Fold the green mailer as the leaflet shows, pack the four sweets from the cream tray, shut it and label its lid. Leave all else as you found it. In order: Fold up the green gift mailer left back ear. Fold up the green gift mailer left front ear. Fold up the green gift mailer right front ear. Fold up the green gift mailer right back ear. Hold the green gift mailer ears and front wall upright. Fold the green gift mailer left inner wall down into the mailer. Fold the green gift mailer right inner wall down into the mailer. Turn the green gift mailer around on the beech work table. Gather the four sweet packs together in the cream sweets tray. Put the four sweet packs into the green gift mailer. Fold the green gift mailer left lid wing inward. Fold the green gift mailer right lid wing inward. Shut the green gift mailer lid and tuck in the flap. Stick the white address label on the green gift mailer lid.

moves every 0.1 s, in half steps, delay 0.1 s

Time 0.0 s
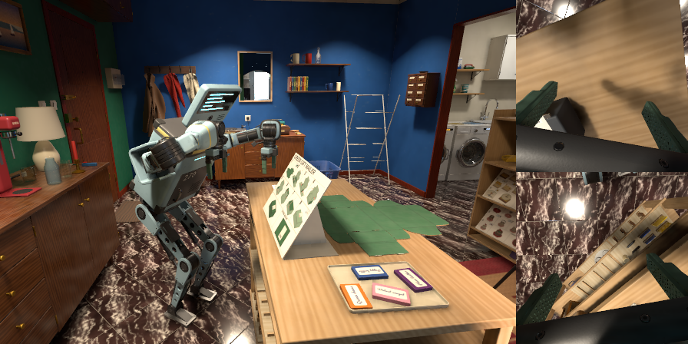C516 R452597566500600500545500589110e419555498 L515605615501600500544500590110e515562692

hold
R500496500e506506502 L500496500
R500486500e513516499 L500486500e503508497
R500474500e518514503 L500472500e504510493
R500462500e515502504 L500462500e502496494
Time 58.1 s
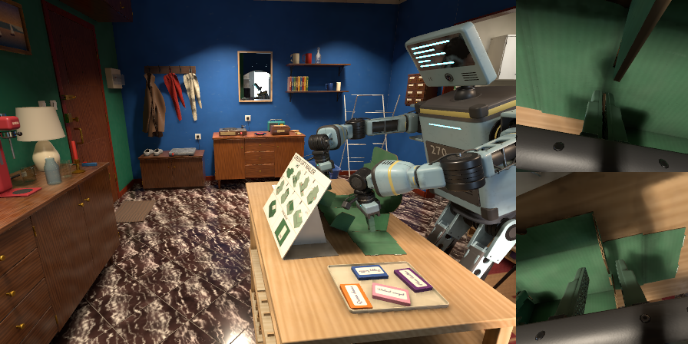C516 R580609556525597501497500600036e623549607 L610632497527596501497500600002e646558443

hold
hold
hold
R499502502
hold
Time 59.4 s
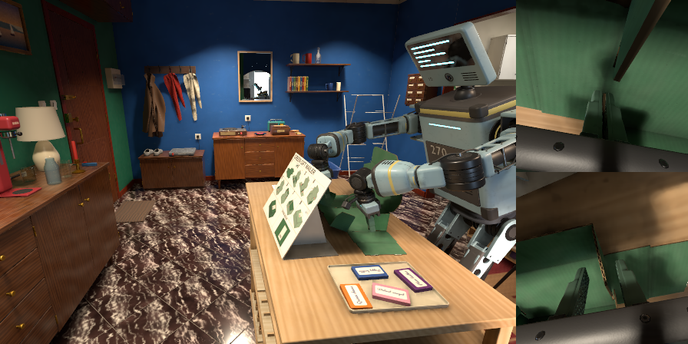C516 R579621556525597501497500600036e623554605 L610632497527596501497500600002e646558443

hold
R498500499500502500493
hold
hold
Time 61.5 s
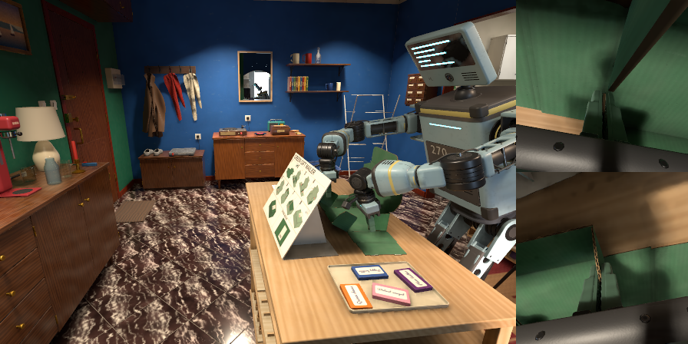C516 R582620556507600501497500600002e624552615 L610632497527596501497500600002e646558443

R533520501498500514500
R544528500499500504500e506504523
R548536499498500499500
R546546500499500496500
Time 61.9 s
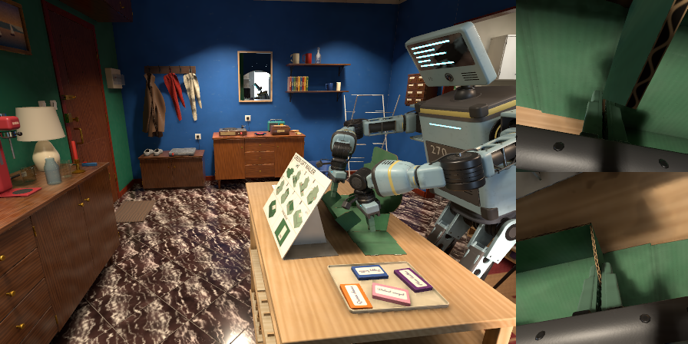C516 R588621557488599500497500600002e626551625 L610632497527596501497500600002e646558443

R539552501
R531556500
R523560500498500491504
R515560500
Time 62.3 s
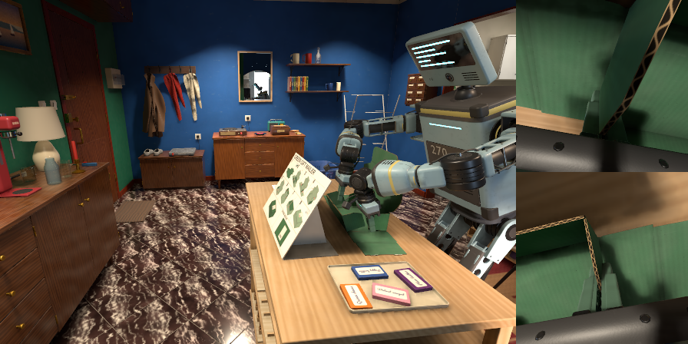C516 R595626557487599500497499600002e627554626 L610632497527596501497500600002e646558443

R508556500
R504548501 L506526502499502487500
R498530501 L504524501501500475500
L506524500502500465500
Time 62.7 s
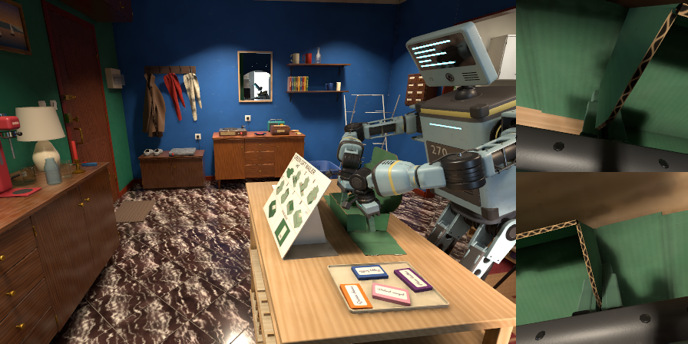C516 R597632557488599500497500600003e628557626 L610632498528596501497500600003e645559445

L508524500501500461500
L506526500502500469500
hold
R496518499 L506526500500500484500
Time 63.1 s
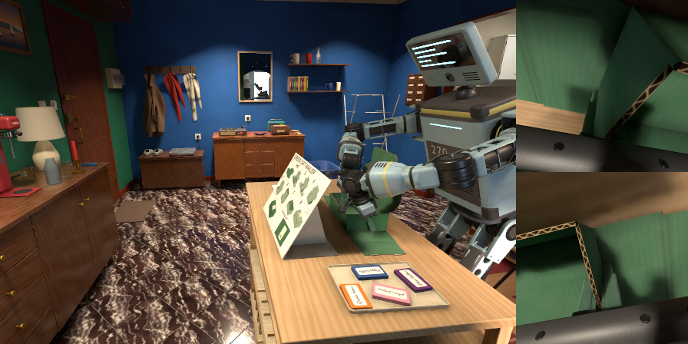C516 R597632557489599500497500600002e628557626 L611632498541591501497500600003e644560450

hold
hold
R496522499499498498490 L504528499500500484490
R498528499498498499500
R498532499499498502500 L504526499501500482500
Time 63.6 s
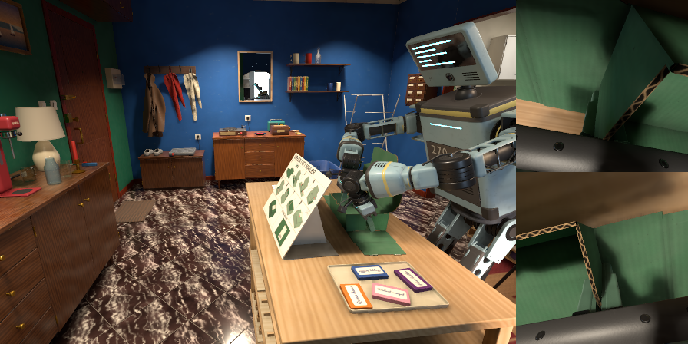C516 R597632557489599500497500600002e628557626 L611632498541591501497500600002e644560450

R498536499499500504500 L504526499502500480500
R498538499
L502526499502500480500
hold
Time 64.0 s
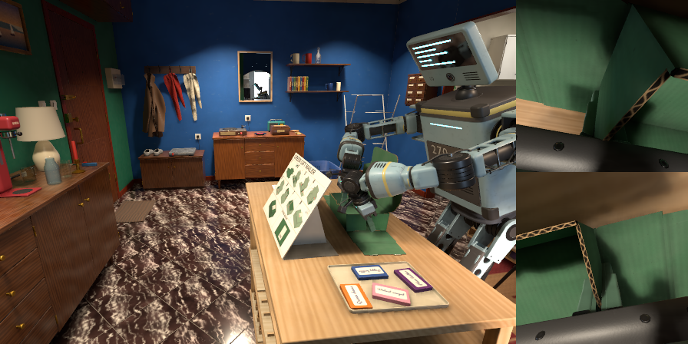C516 R597633557487599500498500600002e628557626 L611632498542591501497500600002e644560450

hold
L501528498500500492500
L501528498499500502500
hold
hold
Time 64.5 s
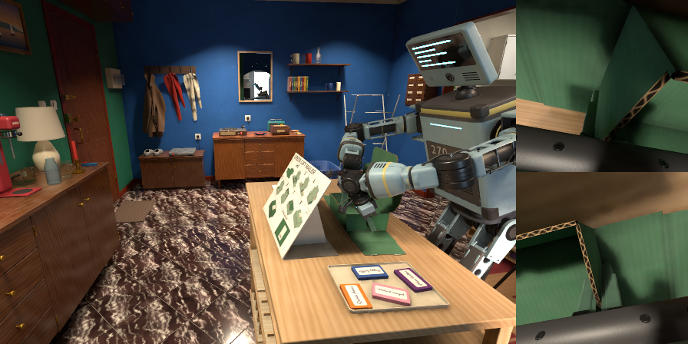C516 R597633557486599500498500600002e628557626 L611632498542591501497500600002e644560450

L500526500500500494500
L502526501500500485500
L502526499500500484500
L502526499
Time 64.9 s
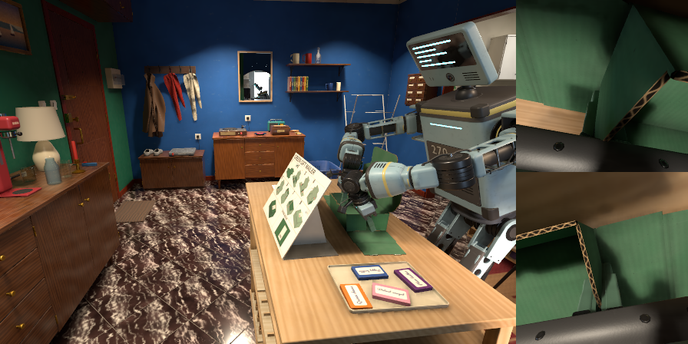C516 R597633557486599500498500600002e628557626 L611632498542591501497500600002e644560450

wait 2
R500532500498496499513
R500526500
R498516499499498498500
R493498502499500496500
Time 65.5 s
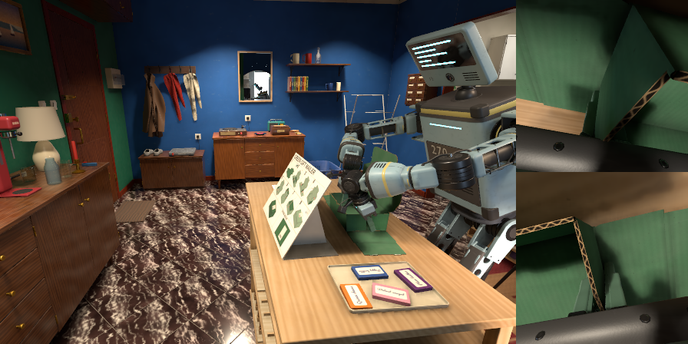C516 R597634556487599499497500600014e628558626 L611632498542591501497500600002e644560450

R493486502499500496500
R494480500501500496500 L505526497500500484500
R494490498
hold
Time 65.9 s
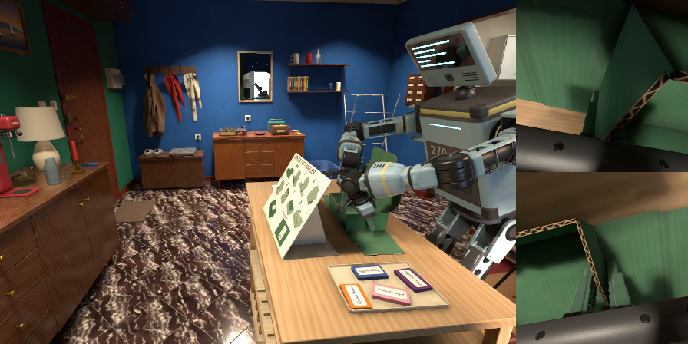C516 R597630557489599500497500600015e628556626 L610632498542591501497500600002e644560450

hold
R498506499499500498485
hold
hold
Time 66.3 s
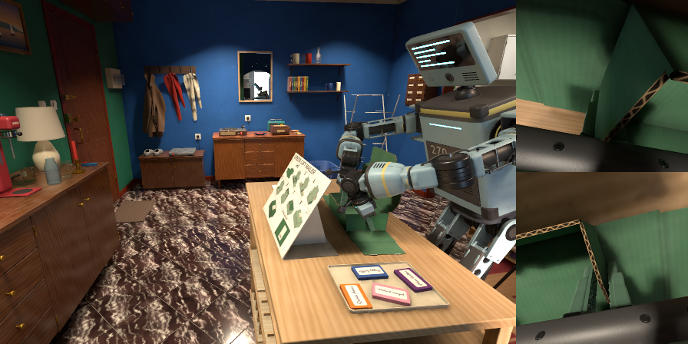C516 R597630557490599499497500600007e628556627 L610632498542591501497500600002e644560450

R496504499500500500500
R496506499 L505526497500500485500
R497510497 L505528497500500494500
R499516498 L505528497499500502500
R499524498 L505528497501500504500
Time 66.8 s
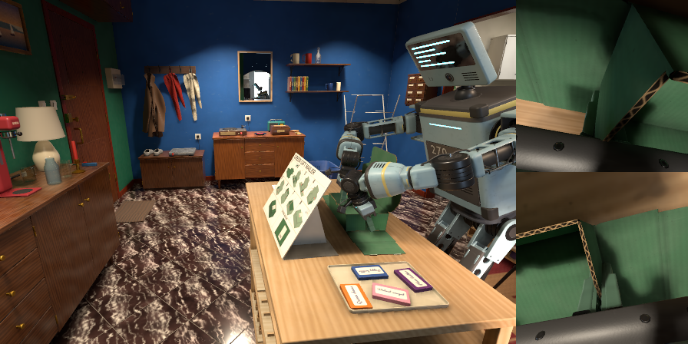C516 R597630557490599500497500600002e628556626 L610632498542591501497500600002e644560450

R500530500
R500536500
R502542501
L505526497499500496500
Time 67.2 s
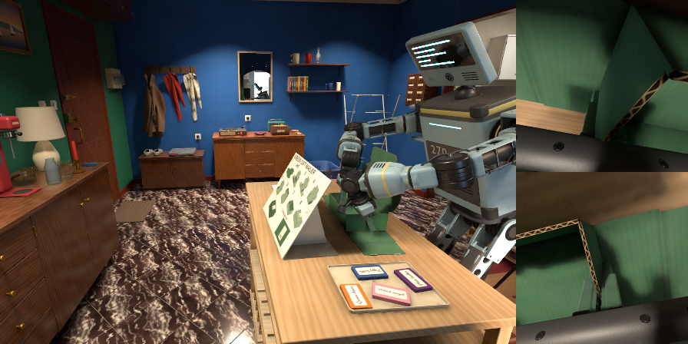C516 R597630557490599500498500600002e628556626 L610632498542591501497500600002e644560450

R502542501 L505526497501500490500
L505526497501500488500
R502542501499498498523
R502538501
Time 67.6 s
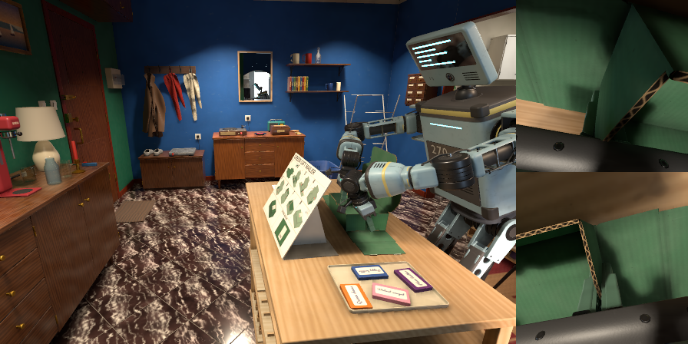C516 R597630557489599500498500600003e628557626 L610632498542591501497500600002e644560451

R496510499498498501519
R496458501
R496416501e496450515 L505526495499500487500
R498400506501500498500e497440518
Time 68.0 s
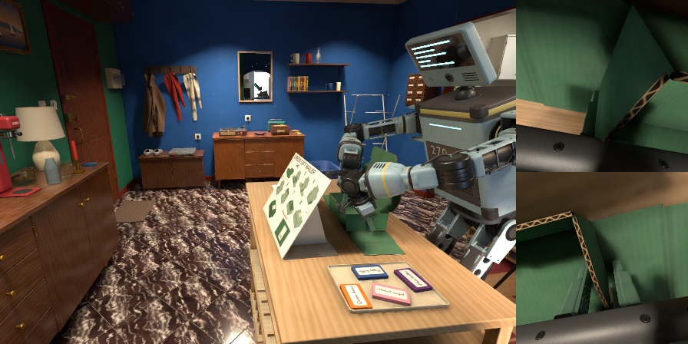C516 R598627557489599499497500600028e627553628 L610632498542591501497500600002e644560450

R501412517501500496492
R507446550500500492500
R512476584501500488484
R513494601501500488500
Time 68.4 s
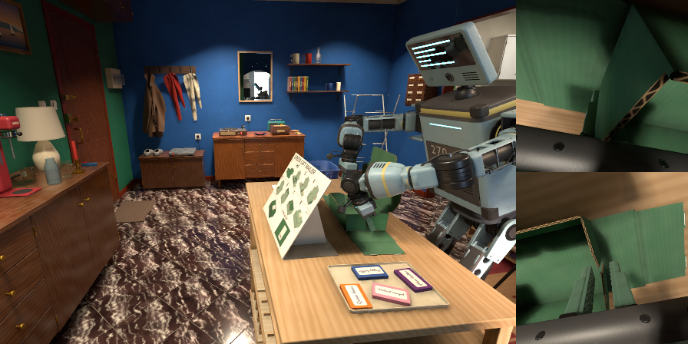C516 R600610565493600500497500600013e631546638 L610632498542591501497500600002e644560450

R511504603499500489496 L507526498
R507520600500500492500
R502534596502500494495e545500561
R498548595
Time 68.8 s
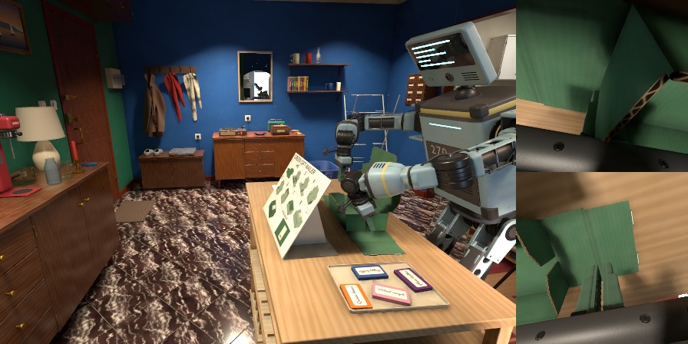C516 R602611585499600499497501600005e639546651 L610632498542591501497500600002e644560450

R495550586
R496534553
hold
hold
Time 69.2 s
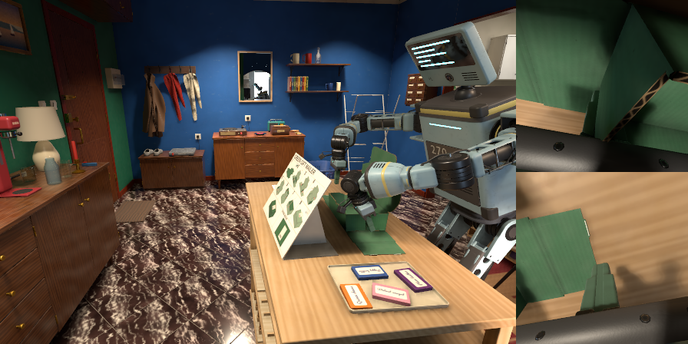C516 R602620602500600500497500600000e648547661 L610632498542591501497500600002e644560450

R496504499
R496508501
R494530500
R492552500
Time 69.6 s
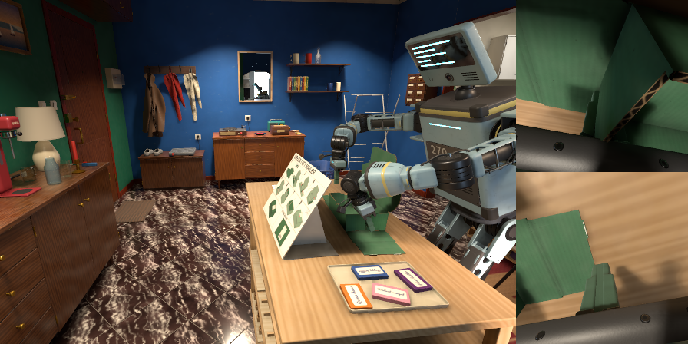C516 R602620602500600500497500600000e647547661 L610632498542591501497500600002e644560450

R490562499501498498500
R490560499
R495548496
R497532495
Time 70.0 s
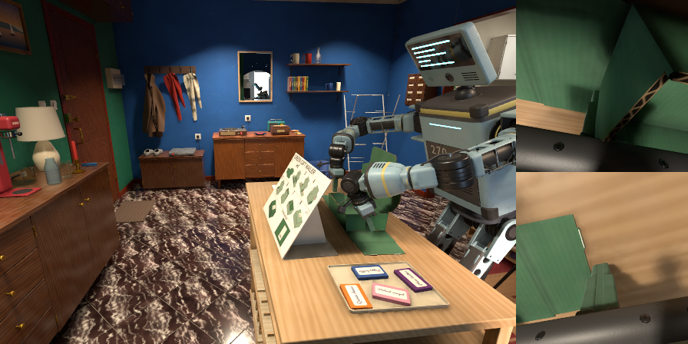C516 R601632602501600500496500600000e646553658 L610632498542591501497500600002e644560450

R497516487
R498508479 L507526498
R498504477
R499500483
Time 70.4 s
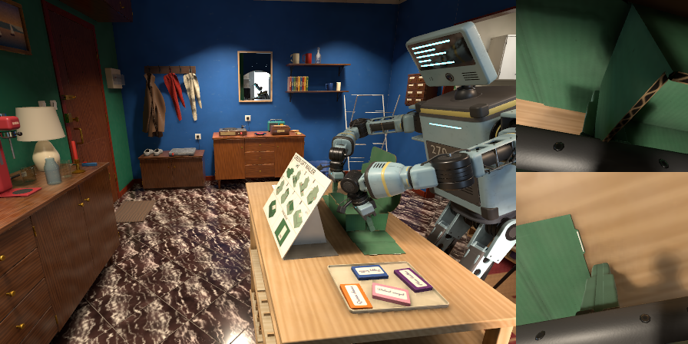C516 R601635601500600501497499600000e645554657 L610632498543590501497500600002e644560451

R497486489
R496472486
R497464482494500500500e501480504
R498464479488500499500
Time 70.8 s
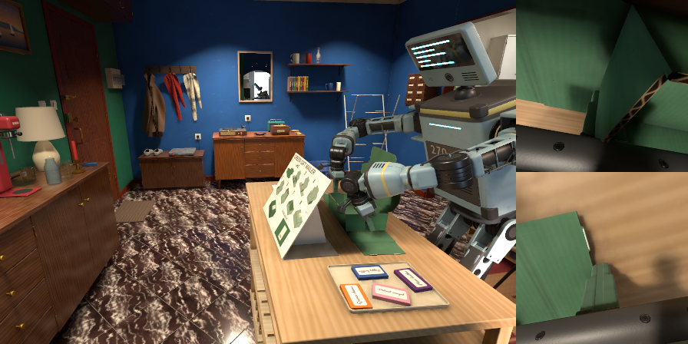C516 R601631599501600501496499600000e644552657 L610632498542591501497500600002e644560451

R496466476480500498500
R497474474473500499500
R496480470469500500500
R498488464467500499500
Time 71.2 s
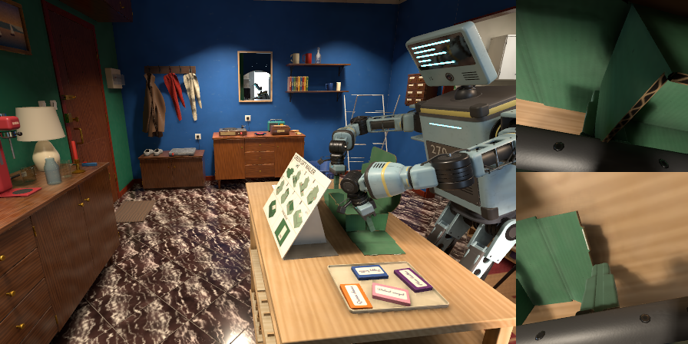C516 R601624596501599486497514599000e648550661 L610632498542591501497500600002e644560451

R498512456463500498500
R498542448461500497500
R497554453463500498500
R498550462467502499500
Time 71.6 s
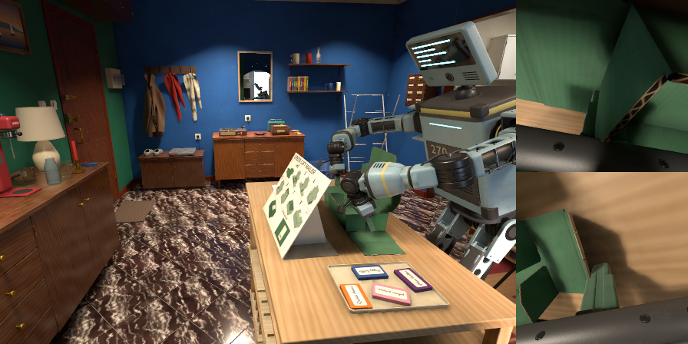C516 R601627588502592461497539592000e651556663 L610632498542591501496500600002e644560451

R499550466482502499500
R494516477494500500500
R497488489
R498478493
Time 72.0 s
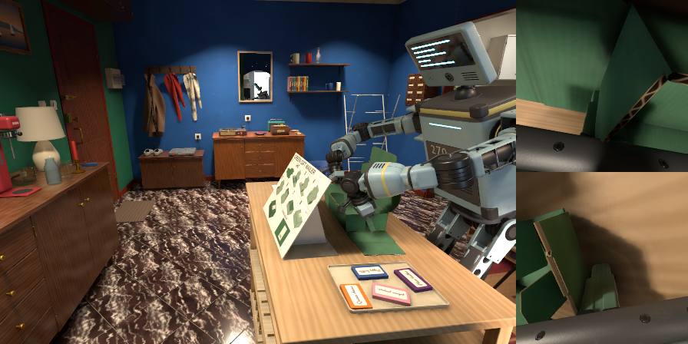C516 R602633582502587450497550586000e651560661 L610632498542591501496500600002e644560451

R496468491
R497462482
R497460474e487480496
R497460468500500500510
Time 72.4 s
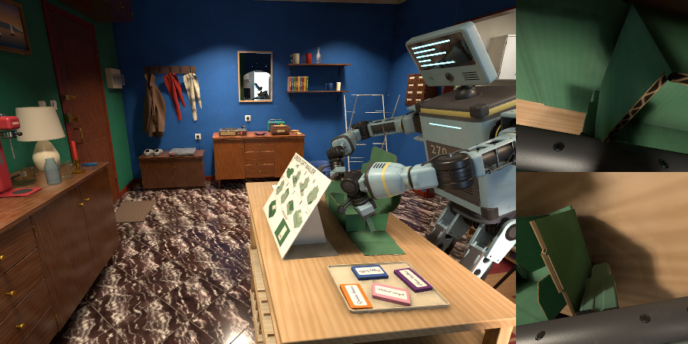C516 R602625579502587450497550587000e649556661 L610632498542591502496500600002e644560450

R499464460500500500509
R498470454500500500516
R499482452
R499492452501500498523
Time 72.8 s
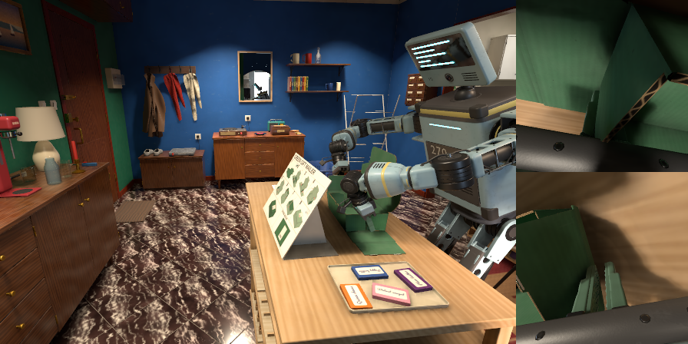C516 R602617571502587450497550587021e645554658 L610632498542591501496500600002e644560450

R498500454
R498506456500500500520
R497510458502500499500
R498508456504498499500
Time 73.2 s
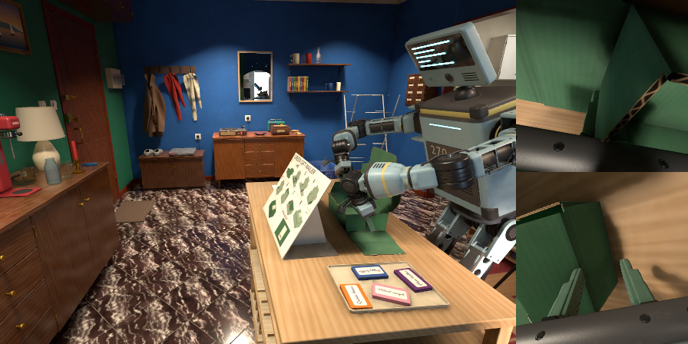C516 R602616563502587451497549587053e642555653 L610632498542591502496500600002e644560450

R500510465
R499510483502500499500
hold
R497508497502500501500
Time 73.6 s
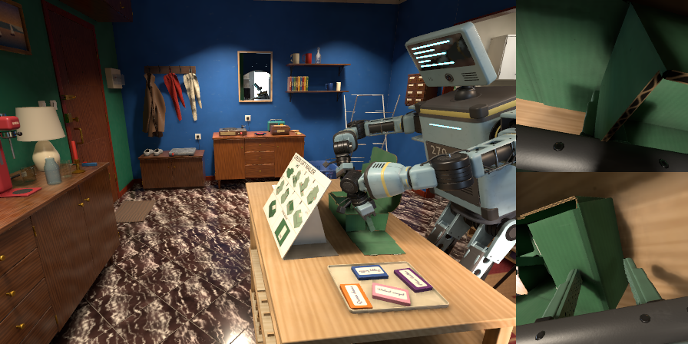C516 R602617558502588453497547588055e638555649 L610632498543590501497501600002e644560451

hold
hold
R516510486519494485500
R532512474539488472500
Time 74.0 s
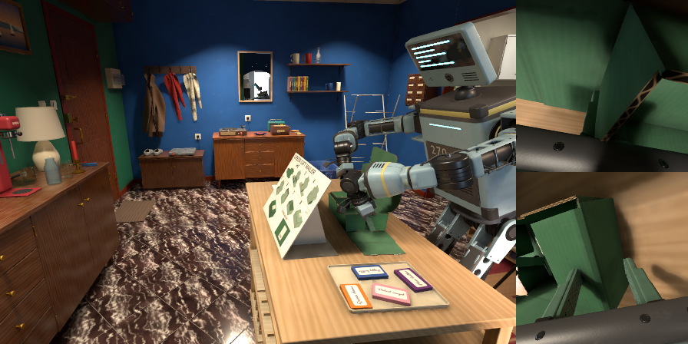C516 R603617557503589454497546589056e636555646 L610632498543590501497501600002e644560451

R531516471553486465500e440476389 L507522498
R522520481557490466503e445480377 L507520498
R513528491547494472500e465494395 L507518498
R510538501533496478500
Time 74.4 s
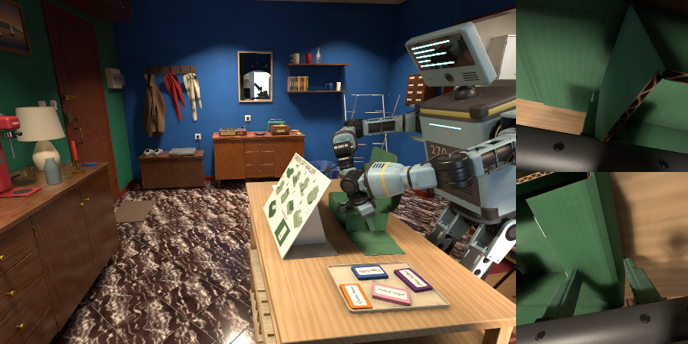C516 R608619552525596486497515599058e627551628 L610632498543590501497501600002e644560451

R509538507519498483497
R508536508506500485489
R506532510502500486500
R505526512501500488492
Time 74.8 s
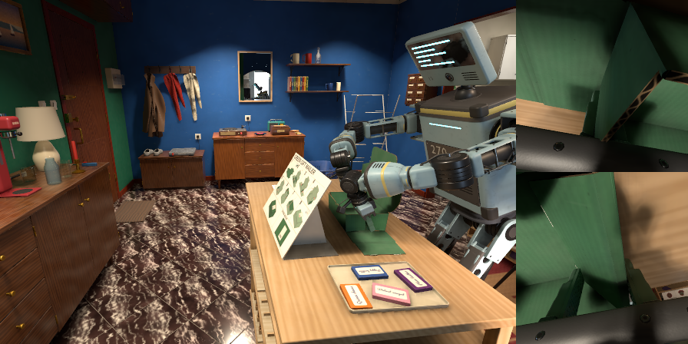C516 R611627553540592501497500600048e625556616 L610632498543590501497500600002e644560451

R501516513500500492500
R500508515501500496482
R498502516
R496500515500500500474
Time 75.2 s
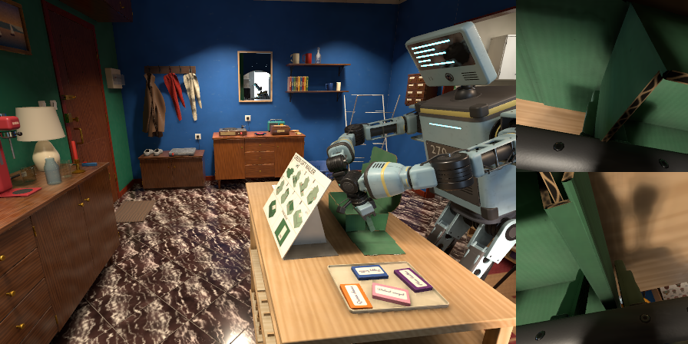C516 R612629556544590501497500600026e626557617 L610632498543590501497500600002e644560451

hold
R498502506
hold
hold
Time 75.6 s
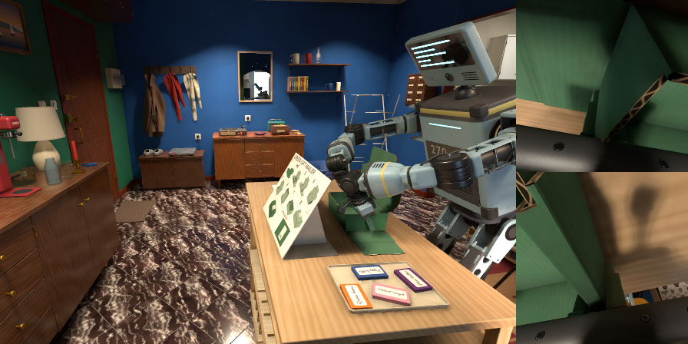C516 R612629558544590502496500600009e626557618 L610632498543590501497500600002e644560451

hold
R496510501500500500508
R496520501
R498532501
R498542501
R498546499500502500508
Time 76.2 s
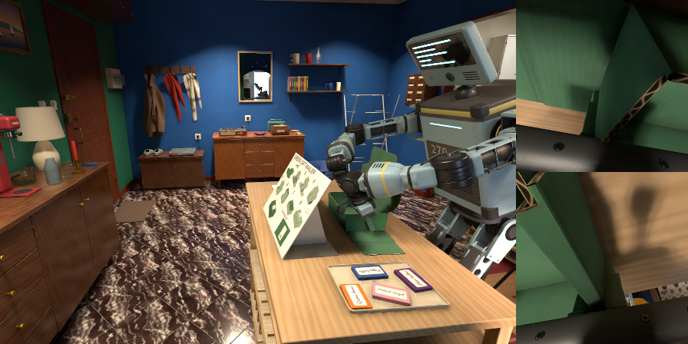C516 R611631558544590502496499600009e626558617 L610632498543590501497500600002e644560451

R500544500499502498500
R502542501
hold
hold
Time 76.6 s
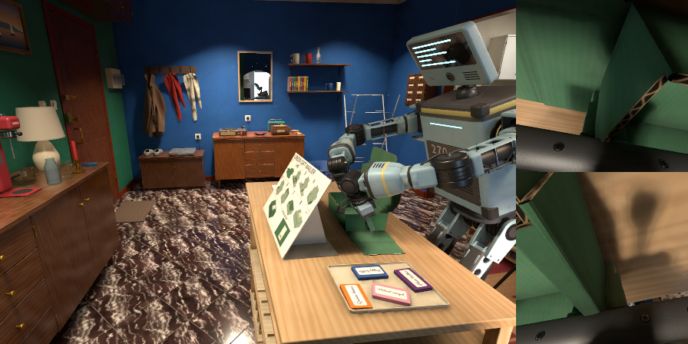C516 R610632558540592502496499600010e626558618 L610632498543590501497500600002e644560452

hold
L507512496501500490522
L507506496
L507504498
